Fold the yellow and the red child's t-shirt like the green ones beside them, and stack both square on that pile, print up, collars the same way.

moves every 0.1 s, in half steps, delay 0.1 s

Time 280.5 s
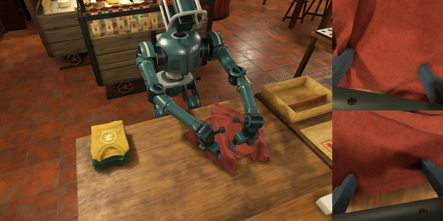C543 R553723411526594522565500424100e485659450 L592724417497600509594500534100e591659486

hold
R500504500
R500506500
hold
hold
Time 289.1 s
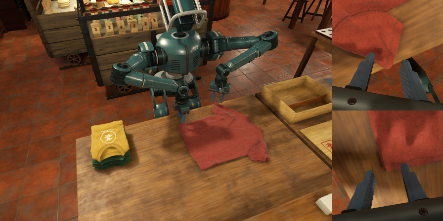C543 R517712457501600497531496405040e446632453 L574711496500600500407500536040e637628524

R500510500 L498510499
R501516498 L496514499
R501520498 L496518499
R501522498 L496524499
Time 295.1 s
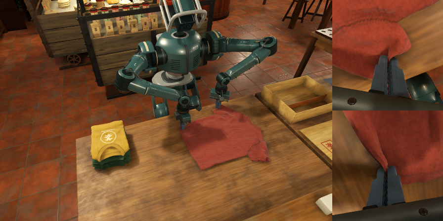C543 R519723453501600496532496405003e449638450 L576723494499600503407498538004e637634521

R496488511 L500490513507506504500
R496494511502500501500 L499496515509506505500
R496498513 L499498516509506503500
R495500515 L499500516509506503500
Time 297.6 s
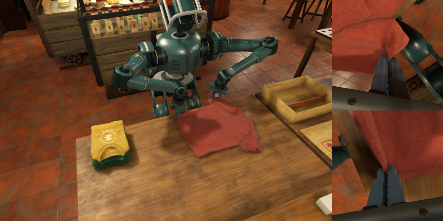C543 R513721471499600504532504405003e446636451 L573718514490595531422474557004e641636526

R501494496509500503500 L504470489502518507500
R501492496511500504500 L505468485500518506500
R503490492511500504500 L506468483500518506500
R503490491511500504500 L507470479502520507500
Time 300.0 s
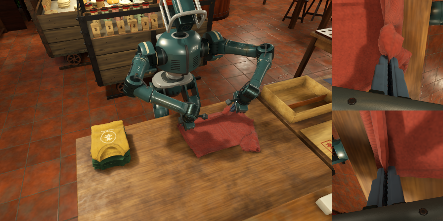C543 R519717452484586549528551419003e460646448 L590707466487590542503458591004e630640509

R504508489509500503500 L511526472499518510500
R503508492509500503500 L508524477499516508500
R502508494509500503500 L504524482500516506500
R502506494508500503500 L505522485500514506500
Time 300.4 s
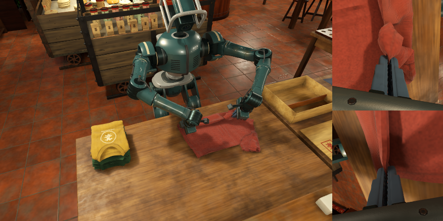C543 R520719450482582555526558423003e463649447 L591712461486589543517459590004e627645505

R502506494508500503500 L504522489498512506500
R501506496506500502500 L503520491498510506500
R501506498506500502500 L502516494499508504500
L501512498499506504500
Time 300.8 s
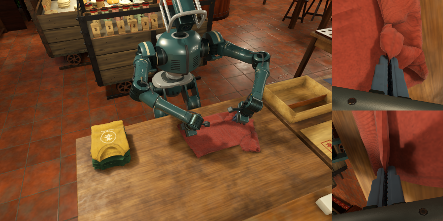C543 R520720449481579558525562425003e466652447 L592716459486589543524461589004e625648504

L500506500499504502500
R500500500 L500502500
hold
hold
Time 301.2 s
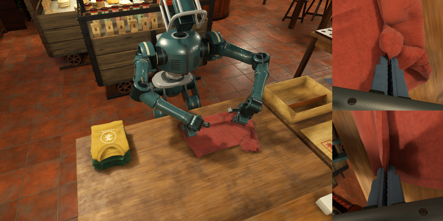C543 R520720449481579558525561425003e466652447 L592717459486589544526461588004e625649504

L500494506500498500500
L500486513501494498500
L499476521499490496500
L499472529498488493500
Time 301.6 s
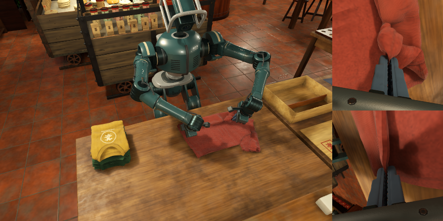C543 R520720449481579558525561425003e466652447 L592714462486589543521460589004e627647506

L497472535499484491500
L495476539499484491500
L495482540499484491500e521472530
L494486544499482491500e523476533
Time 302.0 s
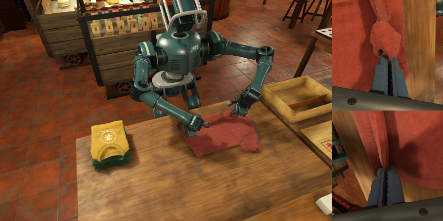C543 R520720449481579558525561425003e466652447 L591708471487591539506461592004e633641513

L490492547499476489500
L488498549498472487500
L486502554496468486500
L486502561496466486500
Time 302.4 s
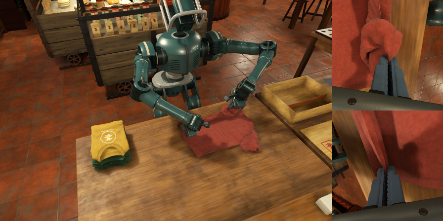C543 R520720449481579558525562425003e466652447 L588708483488593534482464592004e638639521

L485504563499466485500
L482504559499466485500
L484506554498466487500
L485508550498466487500e510488527
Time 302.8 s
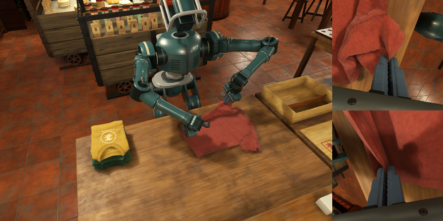C543 R520720449481579558525562425003e466652447 L585709494490595530459468586004e642637528

L485512544499470489500
L484516541499474491500
L486522535501476492500
L488524530501478492500
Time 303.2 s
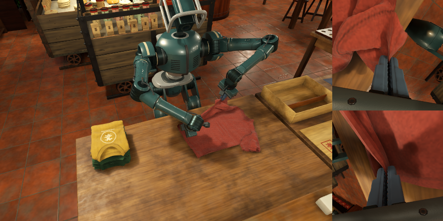C543 R520720449481579558525561425003e466652447 L582712503491596528440473575004e643637532

L490522522500484494500
L494516517499488496500
L497508509
L499502502500498500500
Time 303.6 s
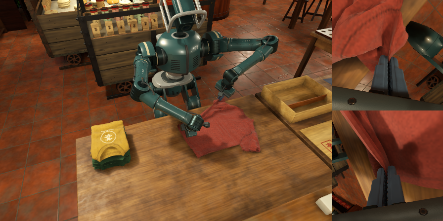C543 R520720449481579558525561425003e466652447 L580716507491596526433475569004e643638532

hold
hold
L504496495502504501500
L510490491501508503500
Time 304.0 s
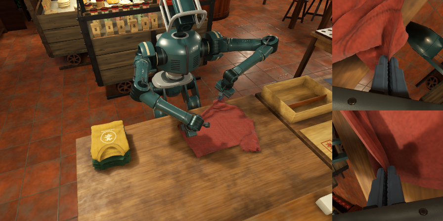C543 R520720449481579558525561425003e466652447 L580715506491596527433474570004e643638532

L513484485503514505500
L515482480503516505500
L518482472502518507500
L518484470504520508500
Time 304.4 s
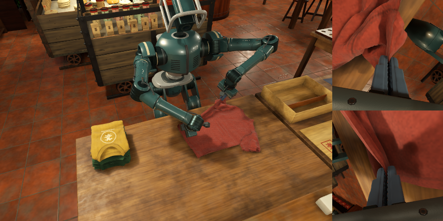C543 R520720449481579558525561425003e466652447 L583712502490595529443471577004e644637532

L519486468504522508500
L517490463502522507500e491494482
L515492461503524509500e492498480
L515496456503526511500e489502475
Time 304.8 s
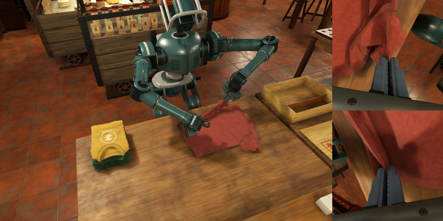C543 R520720449481579558525561425003e466652447 L587709493489593534461464585004e642637529

L516498453502528513500
L517498451502528513500
L517498451502528513500
L517500451502530513500
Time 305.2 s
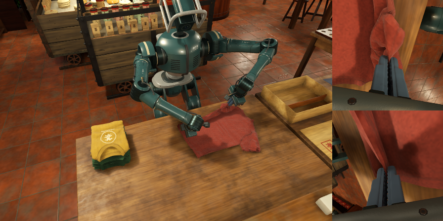C543 R520720449481579558525561425003e466652447 L591709482487592538484460590004e639639522

L514504452502528513500
L511506453500526513500
L508510456500526513500
L506514458500526513500
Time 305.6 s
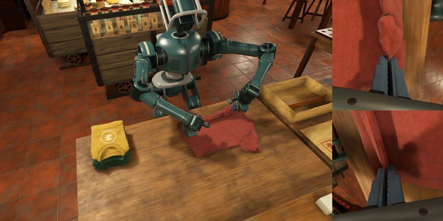C543 R520720449481579558525561425003e466652447 L593710473486590541503459591004e635642515

R500500500502500501500 L505518460501524511500
L504520463501522511500
L501522466499518510500
L497524472497514508500
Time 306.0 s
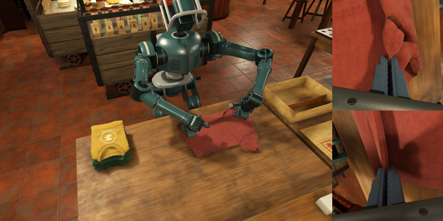C543 R520720449480578559525562426003e467652447 L594715464485589544523460589004e629647508

L497522478498510506500
L497516484499508504500
L498510493
L499504497500502500500
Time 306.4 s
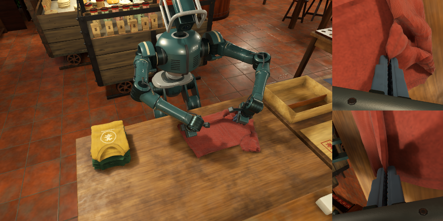C543 R520720449480578559525562426003e467652447 L593718461485588544528461588004e627650505

hold
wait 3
R500502500 L501502498
L500504494
R500504500 L499506489
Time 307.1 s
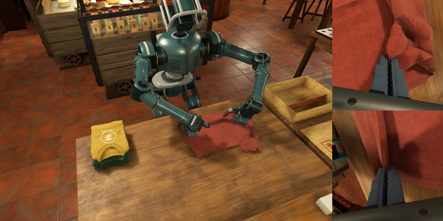C543 R520720449480578559525562426003e467652447 L593719461486588545528461587004e626650504

R501506498 L500508487
L500508487
R501504498500500500510 L500506487500500500510
R501502498498500499504 L499504489498500499504
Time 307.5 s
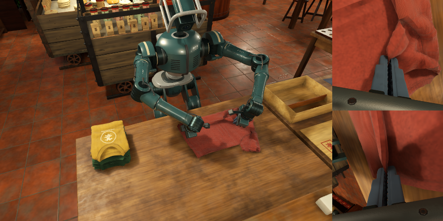C543 R520721449481578559525562426006e467653447 L593720458486588545528460587010e624651502

R501500496496500499505 L497502491496500499500
R501498496494500498500 L498500493494500498500
R502496494492500497509 L498498493492500497513
R502494494492500497500 L497496495492500497500e503486503
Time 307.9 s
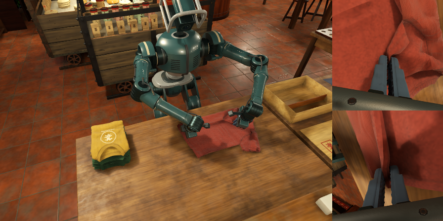C543 R520721448481580556526559424015e466652447 L593720456487590542528463589005e624651502

R502494494492500497507e496482501 L497496495492500497520
R503498492492500497500 L498498493492500497500
R503498491491500497500 L499500491492500497500
R503500491487500496500 L497500491491500497500
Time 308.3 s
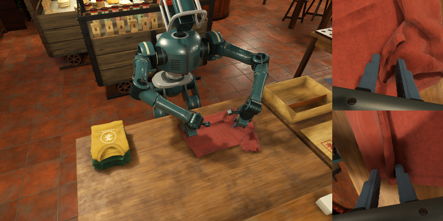C543 R521720447483584551527554420025e465649447 L592720455488592537527468591025e624649503

R504500489483500494500 L496500486485500495500
R505500485481500494500 L494502481483500494500
R506502481479500493500 L492502478483500494500
R505504479479500495500 L494502475483500494500
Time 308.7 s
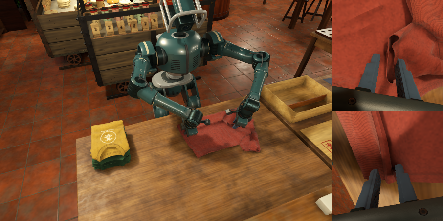C543 R522720444487591540529542414025e462646448 L591720452492596527526476594025e625647504

R508502477479500495503 L496502473483500494500
R508500475481500494500 L499502477485500495500
R508500475481500494503 L501498477485500495506
R509494473483500494500 L506492477487498496500
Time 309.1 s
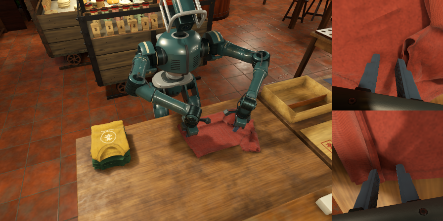C543 R524721439491596526531527409031e461643448 L591720446496599515526487596026e625646504

R510484470483500494504 L508484475489498496504
R511476468483500494500 L510476476491498497500
R513470467485500495504 L510470476491498497504
R513464467487500496500 L511468479491500497500
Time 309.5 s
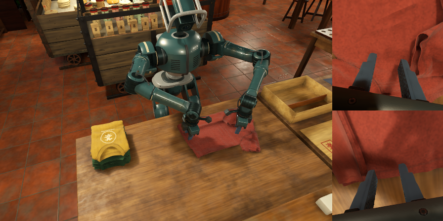C543 R526716431496599512532513406039e461640448 L593716440499600505524495597039e625643504

R513464468487500496500 L511466479492500497500
R511470474489500496500 L510470482494498498500
R508480482492500497500 L506478489496498499500
R504490489 L504490493496500499500
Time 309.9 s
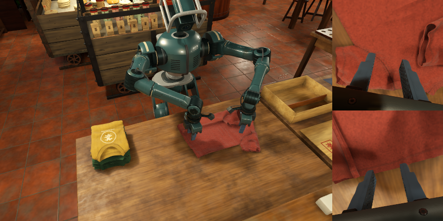C543 R529710425498600504532504405039e461637449 L595709437500600501523499597039e624641504

R501496496498500499500 L501496496
hold
hold
hold
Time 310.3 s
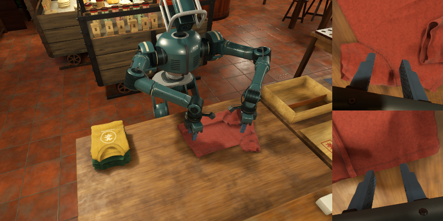C543 R529709425499600503532503405039e461636449 L595709436501600500523500597039e624640504

hold
hold
hold
R498500499
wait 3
B504500500
B513500500
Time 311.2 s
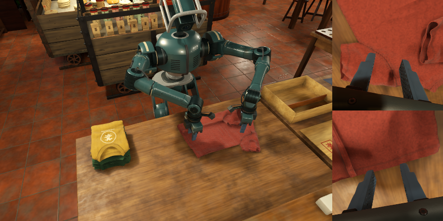C543 R529709425499600503532503405039e461636449 L595709436501600500523500597039e625640504

B522500500
B521500500
hold
hold
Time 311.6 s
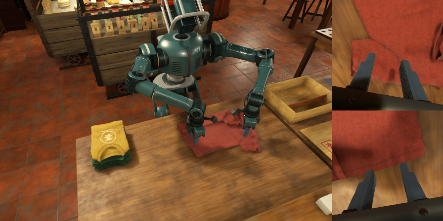C543 R531709417499600504532504405039e463636442 L598709428501600500523500597039e627640497

L499496504500500500500
hold
hold
hold
